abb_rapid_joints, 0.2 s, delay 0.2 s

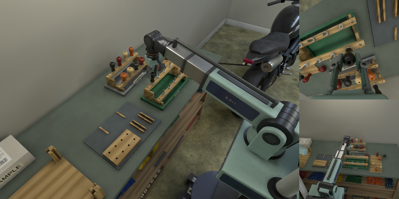R joints 8 98 93 93 0 -98 12, 685 -90 1040, 1 1 -100, 34 94 1, 34. Torso joints 685. Base. Camera 210 593 1732, 40 -55 -74, -81 -58 -1
MoveAbsJ [8.2,98.2,93.4,93.4,0.4,-97.8,11.6], vmax, fine, tool0;
g_MoveTo 33.5;
Set_torso [685.0];
Set_base [0.0,0.0,0.0];

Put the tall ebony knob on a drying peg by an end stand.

MoveAbsJ [8.2,97.3,92.6,92.6,0.4,-96.9,11.5], vmax, fine, tool0;
g_MoveTo 23.7;
Set_base [-0.3,0.0,0.0];
